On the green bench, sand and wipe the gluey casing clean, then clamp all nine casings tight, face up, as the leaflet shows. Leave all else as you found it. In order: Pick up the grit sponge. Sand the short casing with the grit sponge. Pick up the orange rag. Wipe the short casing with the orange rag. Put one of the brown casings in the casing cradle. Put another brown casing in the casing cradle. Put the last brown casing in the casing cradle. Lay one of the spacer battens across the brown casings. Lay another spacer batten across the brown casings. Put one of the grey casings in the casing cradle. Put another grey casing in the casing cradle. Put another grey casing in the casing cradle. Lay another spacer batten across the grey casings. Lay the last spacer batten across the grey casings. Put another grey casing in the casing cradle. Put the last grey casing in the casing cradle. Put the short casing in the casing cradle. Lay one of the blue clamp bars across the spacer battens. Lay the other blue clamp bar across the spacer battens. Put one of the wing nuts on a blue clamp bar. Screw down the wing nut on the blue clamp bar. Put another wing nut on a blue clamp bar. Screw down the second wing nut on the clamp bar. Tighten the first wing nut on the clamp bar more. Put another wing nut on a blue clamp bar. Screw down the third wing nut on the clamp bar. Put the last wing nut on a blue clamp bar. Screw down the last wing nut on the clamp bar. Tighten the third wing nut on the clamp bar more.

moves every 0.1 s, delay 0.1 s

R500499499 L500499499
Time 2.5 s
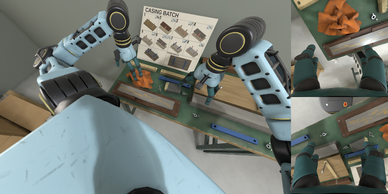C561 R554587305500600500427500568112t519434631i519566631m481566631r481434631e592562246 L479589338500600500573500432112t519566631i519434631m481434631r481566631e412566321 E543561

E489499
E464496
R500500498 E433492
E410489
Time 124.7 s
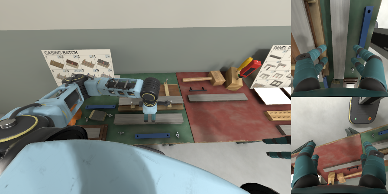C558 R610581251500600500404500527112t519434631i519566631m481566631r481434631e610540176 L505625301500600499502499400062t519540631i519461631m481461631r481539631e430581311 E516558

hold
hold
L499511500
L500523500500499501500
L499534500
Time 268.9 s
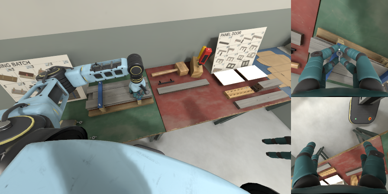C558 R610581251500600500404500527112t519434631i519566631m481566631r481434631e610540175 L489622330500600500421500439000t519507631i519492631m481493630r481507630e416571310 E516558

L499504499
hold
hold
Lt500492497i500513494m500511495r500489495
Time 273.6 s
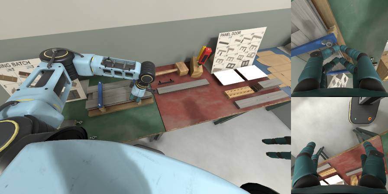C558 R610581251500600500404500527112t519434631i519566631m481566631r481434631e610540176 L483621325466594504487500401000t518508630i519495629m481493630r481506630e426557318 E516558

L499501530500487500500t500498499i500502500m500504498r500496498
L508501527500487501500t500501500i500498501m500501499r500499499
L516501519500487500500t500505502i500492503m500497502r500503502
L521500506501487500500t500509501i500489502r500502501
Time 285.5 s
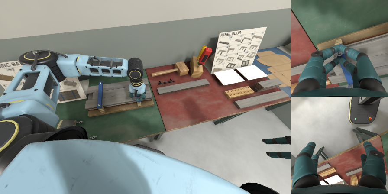C558 R610581251500600500404500527112t519434631i519566631m481566631r481434631e610540176 L489624327500600500402500521000t519505629i519496629m481495629r481505629e415556314 E516558

L499500499500565500500t499500503i500500502m500500502r500499502
L499500499500565500500e501496501
L499500499500565500500
L499500500500565500500t500492496i500516493m500515493r500485493
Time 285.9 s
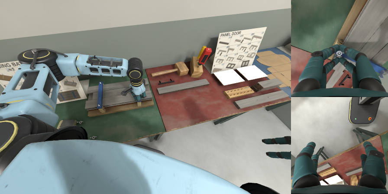C558 R610581251500600500404500527112t519434631i519566631m481566631r481434631e610540176 L489624327500600500445500584000t519506632i519493632m481494632r481507632e415555314 E516558

L499500499500565500500t500483490i500527484m500526484r500473484
L499500499500565500500t500478486i500534476m500534476r500467476e501495501
L499500499500565500500t500473481i500540466m500540467r500461467
L499500499501565500500t500473481i500541465m500540466r500460465
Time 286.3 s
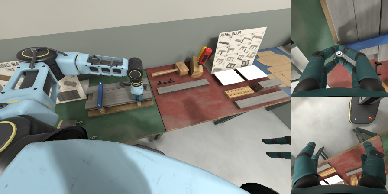C558 R610581251500600500404500527112t519434631i519566631m481566631r481434631e610540176 L489624327500600499520501598000t519504630i519495632m481495631r481505631e415554314 E516558

L499500499501562500500
L499500500500544500500
L499500500500523500500
hold
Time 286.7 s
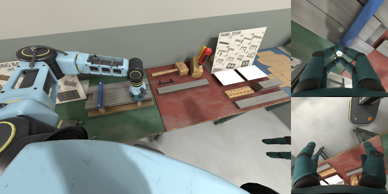C558 R610581251500600500404500527112t519434631i519566631m481566631r481434631e610540176 L490624327499600500575501566000t519503630i519495632m481496631r481505631e416553315 E516558

Lt500479487i500536473m500534474r500465474
Lt500484491i500529481m500527482r500472482
L498499500500498500500t500487493i500524485m500523486r500477486
L498495500500488500500t500491495i500518489m500517490r500483490
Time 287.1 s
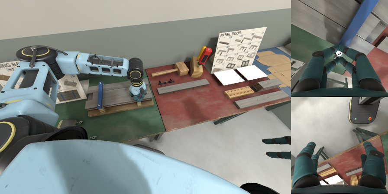C558 R610581251500600500404500527112t519434631i519566631m481566631r481434631e610540176 L490624327500600500577500564000t519504630i519494632m481495631r481505631e416553315 E516558

L498489499500476500500t500499499i500506496m500505496r500495496e499493500
L499485499500461500500t500505501i500497499m500496500r500504499
L499485499500450500500t500501501i500501500m500501500r500499500
L500489499500441500500t500493498i500513495m500512495r500487495
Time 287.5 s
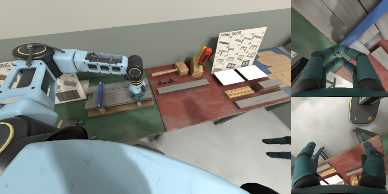C558 R610581251500600500404500527112t519434631i519566631m481566631r481434631e610540176 L489620327500600500554500584000t519507631i519493631m481493631r481507631e415551314 E516558

L500495499500435500500t500483491i500527485m500527485r500473485
L500499499500431500500t500480488i500530480m500530480r500469480e499501500
L499500500500430500500t500487493i500521488m500521488r500478488
L499499500500429500500t500495497i500511494m500511494r500488494
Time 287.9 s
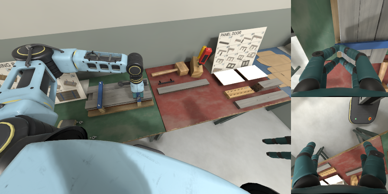C558 R610581251500600500404500527112t519434631i519566631m481566631r481434631e610540176 L489618327500600500479500598000t519505630i519495631m481495631r481505631e415552314 E516558

L499499499500429500500t500500499i500503498m500503498r500496498
L499499499500429500500t500500499r500497498e500501500
L499500499500430500500i500503498
L499500499500430500500i500503498m500504498
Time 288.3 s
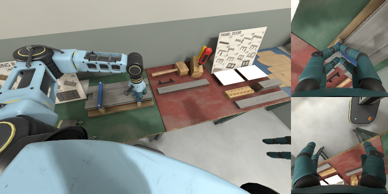C558 R610581251500600500404500527112t519434631i519566631m481566631r481434631e610540176 L489618327500600500413500549000t519507630i519495631m481494631r481506631e415552314 E516558

L499500499500429500500
L499500499500429500500e500501500
L499500500501429500500
L499500499501430500500
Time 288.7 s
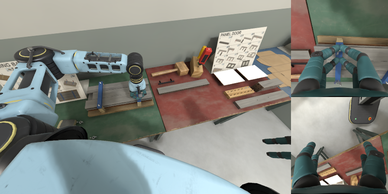C558 R610581251500600500404500527112t519434631i519566631m481566631r481434631e610540176 L489618327499600500406499467000t519507630i519494630m481494631r481506631e415553314 E516558

L499499499501433499500
L499499499500453499500
hold
L499500500500492500500
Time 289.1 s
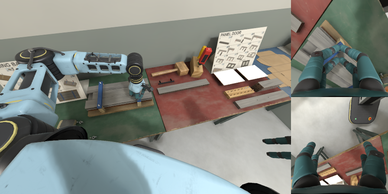C558 R610581251500600500404500527112t519434631i519566631m481566631r481434631e610540176 L489618327500600500450500414000t519507630i519494630m481494631r481506631e415554314 E516558

Lm500503498r500497498
hold
hold
L499507499
L499514499
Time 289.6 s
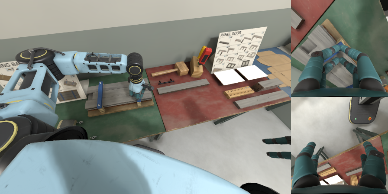C558 R610581251500600500404500527112t519434631i519566631m481566631r481434631e610540176 L489618327500600500453500412000t519507630i519494630m481493630r481507630e415554314 E516558

L499516499
L499513499500504500500
L499507499500523500500e501497501
L499503499500545500500
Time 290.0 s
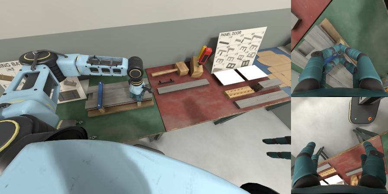C558 R610581251500600500404500527112t519434631i519566631m481566631r481434631e610540176 L489623327499600500452500412000t519507630i519494630m481493630r481507630e415556314 E516558

L499500499500561499500
L499500499500567499500
L499500499500569500500t500494498i500511495m500511495r500489495
L499500500500569500500t500483491i500526484m500526484r500474484e501496501
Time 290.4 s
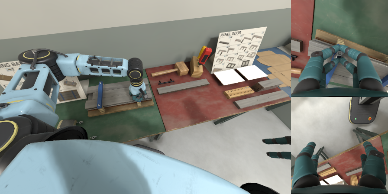C558 R610581251500600500404500527112t519434631i519566631m481566631r481434631e610540176 L489624327500600500410500456000t519507630i519494630m481493630r481507630e415555314 E516558

L499500500500569500500t500475483i500537469m500537469r500462469
L499500500500569500500t499474482i500538468m500538468r500462468
L499500499500569500500t499475483e501495501
L499500499500569500500m500538469
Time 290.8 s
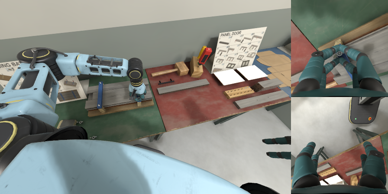C558 R610581251500600500404500527112t519434631i519566631m481566631r481434631e610540176 L489624327500600500407500537000t519505629i519496630m481495629r481505630e415554314 E516558

L499500499500569500500
L499500499500569500500t500475484
L499500499501569500500m500538469r500462469e502496501
L499500499501568500500
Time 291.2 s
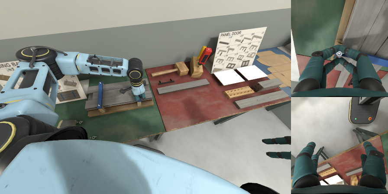C558 R610581251500600500404500527112t519434631i519566631m481566631r481434631e610540176 L489624327500600500464500593000t519505629i519496630m481496630r481505630e416553314 E516558

L499500499500564500500
L499500499500559500500r500461468
L499500500500555500500e501495501
L499500500500551500500
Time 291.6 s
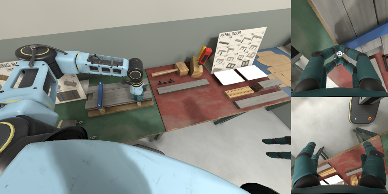C558 R610581251500600500404500527112t519434631i519566631m481566631r481434631e610540176 L489624327500600500540500592000t519505629i519496630m481496630r481505630e416552315 E516558

L499499500500536500500
hold
Lt499477486i500536472m500536472r500463471
Lt499482490i500530480m500530480r500470479
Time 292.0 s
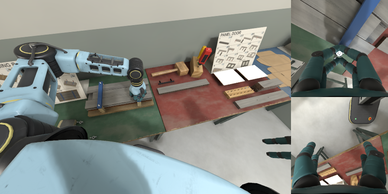C558 R610581251500600500404500527112t519434631i519566631m481566631r481434631e610540176 L489624327499600500577501563000t519505629i519496630m481496630r481505630e416551315 E516558

L498500499t500487494i500522487m500522487r500477487
L498499499501498500500t500488495i500520489m500520489r500480489
L499495499500489500500t500492497i500514493m500515493r500485493
L499490499500476500500t500499500i500503498m500504498r500496498
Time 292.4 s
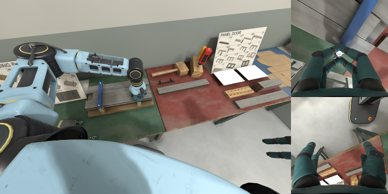C558 R610581251500600500404500527112t519434631i519566631m481566631r481434631e610540176 L489624327499600500577500563000t519506630i519495630m481495630r481505631e416551315 E516558

L499485500500461499500t500504501i500496500m500496500r500504500
L499485500500450500500t500498501i500501500m500501500r500498500
L499489499500441500500t500494498i500511495m500511495r500488495e500496500
L500494499500435500500t500484491i500526485m500526485r500474485e500498500
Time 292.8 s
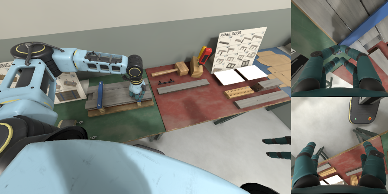C558 R610581251500600500404500527112t519434631i519566631m481566631r481434631e610540176 L489620327500600500547500588000t519508631i519493631m481493631r481508631e415550314 E516558

L499498499500431500500t500481488i500530480m500530480r500470480e500500500
L499500499500430500500t500488493i500521488m500521488r500479488
L499500499500429500500t500495498i500511495m500511495r500489495
L499500499500429500500t500501500i500503498m500503498r500497498e500502500
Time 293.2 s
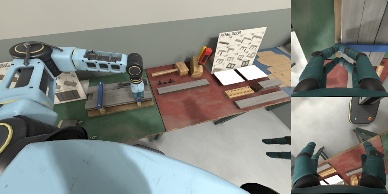C558 R610581251500600500404500527112t519434631i519566631m481566631r481434631e610540176 L489619327500600500470500595000t519505630i519495630m481495631r481505631e415550314 E516558

L499500500500429500500
L499500500500430500500i500503499m500503498
L499500499500430500500t500499499i500503499r500496498e500502500
L499499499500430500500
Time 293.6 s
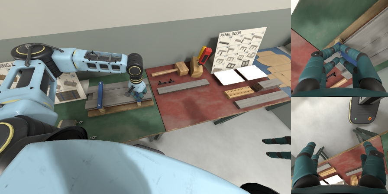C558 R610581251500600500404500527112t519434631i519566631m481566631r481434631e610540176 L489619327499600500408500540000t519508630i519495630m481494631r481506631e415551314 E516558

L499499499500429500500
L499499499500429500500e500501500
L499500500501429500500
L499500500501433500500
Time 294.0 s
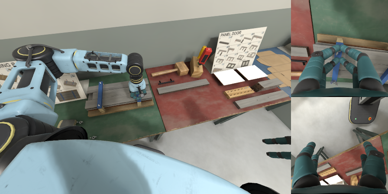C558 R610581251500600500404500527112t519434631i519566631m481566631r481434631e610540176 L489619327499600500409499458000t519508630i519495630m481493631r481506631e415552314 E516558

L499500499501453499500
L499500499500476499500r500497498
hold
hold
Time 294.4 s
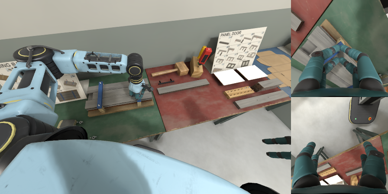C558 R610581251500600500404500527112t519434631i519566631m481566631r481434631e610540176 L489619327500600500450500413000t519508630i519495630m481493631r481506631e415553314 E516558

L499499499500500500500
Lt500498500
L499501499
L500507499
L499514499t500498499
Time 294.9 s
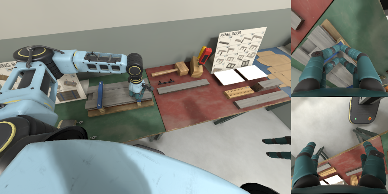C558 R610581251500600500404500527112t519434631i519566631m481566631r481434631e610540176 L489619327500600500451500413000t519508631i519495630m481494630r481507630e415553314 E516558

L499516499
L499513499500503500500
L499507499500518500500i500504498e502499501
L499503500500535500500e501496501
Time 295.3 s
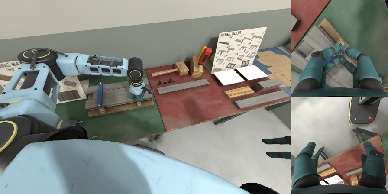C558 R610581251500600500404500527112t519434631i519566631m481566631r481434631e610540176 L489624327499600500449499414000t519508630i519495631m481494630r481507630e415555314 E516558

L499500500500547500500
L499500499500552499500
L499499499500553499500
L499500499500553500500t500493497i500510495m500510495r500489495
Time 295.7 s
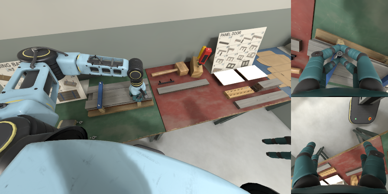C558 R610581251500600500404500527112t519434631i519566631m481566631r481434631e610540176 L489624327500600500412500452000t519508630i519495630m481494630r481507630e416554314 E516558

L499500499500553500500t500483491i500526484m500526484r500474484e501496501
L499500500500553500500t500474483i500537469m500537469r500462469
L499499500500553500500t499474482i500537468m500538468r500462468
L499499500500553500500t499474483m500537469
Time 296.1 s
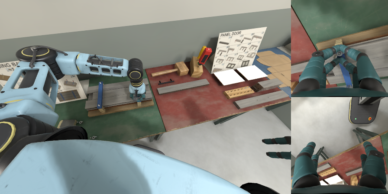C558 R610581251500600500404500527112t519434631i519566631m481566631r481434631e610540176 L489625327500600500401500514000t519506629i519497630m481495630r481505630e416553315 E516558

L499499499500553500500e502496501
L499500500500554500500i500537469m500537469
L499500500500554500500r500462469
L499500500500553500500m500538469
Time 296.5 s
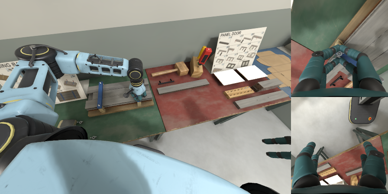C558 R610581251500600500404500527112t519434631i519566631m481566631r481434631e610540176 L489625327500600500429500571000t519506629i519496630m481496630r481505630e416552315 E516558

L499499499501553500500
L499499499501553500500e502495501
L499500499500554500500
L499500499500553500500r500461468
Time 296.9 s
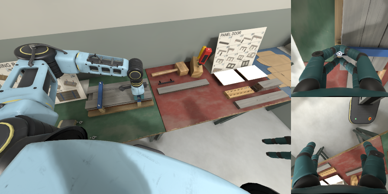C558 R610581251500600500404500527112t519434631i519566631m481566631r481434631e610540176 L489624327500600500485500599000t519506629i519496630m481496630r481505630e416551315 E516558

L499500499500553500500
L499500499500553500500
L499500499500554500500e502496501
L499500499500551500500
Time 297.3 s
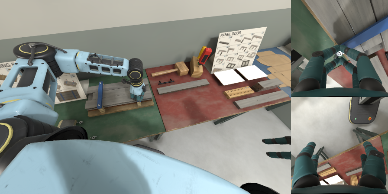C558 R610581251500600500404500527112t519434631i519566631m481566631r481434631e610540176 L489624327500600500547500588000t519506629i519496630m481496630r481505630e416551315 E516558

L499500499500536500500t500476486i500535472m500536472r500463471
Lt500481490i500529480m500529480r500470479
Lt500487494i500521488m500522488r500477487
Lt500486493i500523486m500523486r500475485
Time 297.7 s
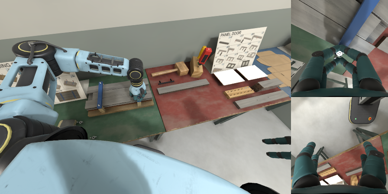C558 R610581251500600500404500527112t519434631i519566631m481566631r481434631e610540176 L489624327499600500577500563000t519505629i519496630m481496630r481505631e417550315 E516558

Lt500483491i500527482m500527482r500471481
L499499500500498500500t499482490i500529480m500529480r500469479
L499495500500489500500t499487494i500522487m500522487r500477486
L499489500500476500500t499497499i500507496m500507496r500492496
L499485499500462499500t500504501i500496500m500496500r500503500
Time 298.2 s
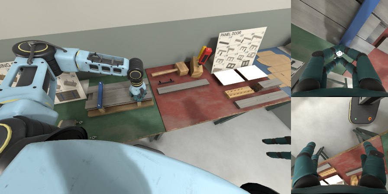C558 R610581251500600500404500527112t519434631i519566631m481566631r481434631e610540176 L489624327499600500575501566000t519506630i519496630m481496630r481506631e417549315 E516558

L499484499500450500500t500498501i500500501m500501500r500498500
L499489499500441500500t500495498i500510496m500511495r500489495e499497500
L499494499500434500500t500484492i500525486m500526486r500474485e500496499
L499499500500431500500t500481488i500530480m500530480r500470480
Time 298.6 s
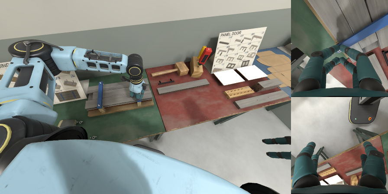C558 R610581251500600500404500527112t519434631i519566631m481566631r481434631e610540176 L489619327500600500531500595000t519507631i519494631m481494631r481506631e416549315 E516558

L499500500500430500500t500488493i500521488m500521488r500478488
L499500499500430500500t500496498i500511495m500510495r500489495
L499500499500429500500t500501500i500503498m500503498r500496498e500500501
L499500499500429500500m500503498r500497498
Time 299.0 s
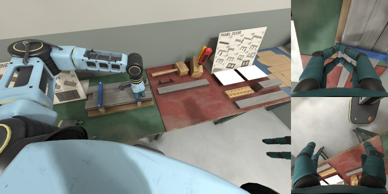C558 R610581251500600500404500527112t519434631i519566631m481566631r481434631e610540176 L489619327500600500450500587000t519506630i519495631m481495631r481506631e415549315 E516558

L499499499500429500500i500502498m500503498
L499499499500430500500t500499499
L499500499500430500500
L499500499500429500500e500502500
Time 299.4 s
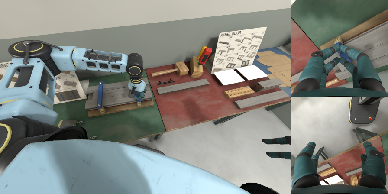C558 R610581251500600500404500527112t519434631i519566631m481566631r481434631e610540176 L489619327499600500402499520000t519508630i519494630m481494630r481507631e415549315 E516558

L499500500500429500500i500503499
L499499500500429500500
L499500499501434500500t500500501i500499501m500499500r500500501e500502500
L499500499501453499500
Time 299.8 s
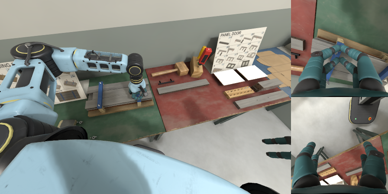C558 R610581251500600500404500527112t519434631i519566631m481566631r481434631e610540176 L489619327499600500420499439000t519508630i519495630m481494630r481507631e415551314 E516558

Lt500499501i500500501m500500501
L499499499500492499500t500498500r500499499
Lt500497498i500507497m500505497r500493496
Lt500486492i500524486m500522486r500476485
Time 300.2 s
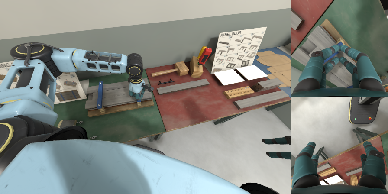C558 R610581251500600500404500527112t519434631i519566631m481566631r481434631e610540176 L489619327500600500452500413000t519508631i519493632m481493631r481508632e415551314 E516558

L499501500t500477485i500536472m500534473r500464472
L499508500t500482489i500529479m500527480r500471479
L499514499t500489493i500520487m500518488r500480487
L499516499t500496498i500510494m500508495r500490494
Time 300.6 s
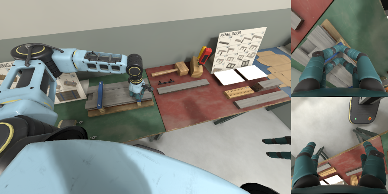C558 R610581251500600500404500527112t519434631i519566631m481566631r481434631e610540176 L489620327500600500452500412000t519506629i519496630m481495629r481505630e415551314 E516558

L499512499500503500500t500502500i500500499m500499499r500500499
L499507499500518500500t500502500
L499503499500535500500i500500499m500500499e502498501
L500501499500547500500
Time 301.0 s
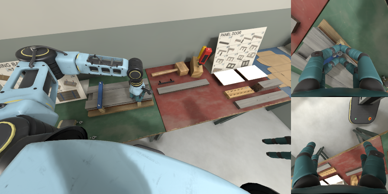C558 R610581251500600500404500527112t519434631i519566631m481566631r481434631e610540176 L489624327500600500442500418000t519509629i519495630m481492629r481506629e416553314 E516558

L500500500500552500500t500490495i500516490m500516491r500484490
L499500500500553500500t500480488i500529478m500529479r500471478
L499499500500554500500t500481489i500528479m500528480r500472479e502496501
L499499499500554500500t499483491i500525483m500526483r500474483
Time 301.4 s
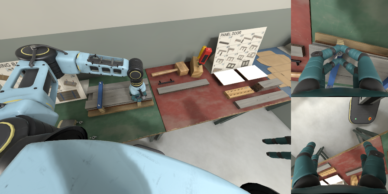C558 R610581251500600500404500527112t519434631i519566631m481566631r481434631e610540176 L489625327500600500406500466000t519507628i519497628m481494628r481504628e416552315 E516558

L499499499500554500500t499480490i500528480m500529481r500471480
L499499499500554500500t499478488i500532476m500533477r500468476
L499499499500554500500t499475485i500535471m500536472r500464471e501496501
L499499499500554500500
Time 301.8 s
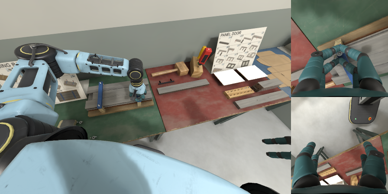C558 R610581251500600500404500527112t519434631i519566631m481566631r481434631e610540175 L489625327500600500404500529000t520506628i519497629m481494628r481504628e416551315 E516558

L499500499500552500500
L499500499500542500500m500536472
L498500499500531500500r500463470
L499500499500498500500i500536470m500536472
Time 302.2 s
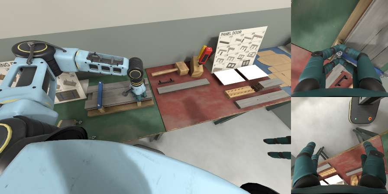C558 R610580251500600500404500527112t519434631i519566631m481566631r481434631e610540176 L489624327500600500434500575000t521505628i519496629m481495629r481504629e416550315 E516558

Lt497476485i500537470m500537471r500462469
hold
hold
L499500500
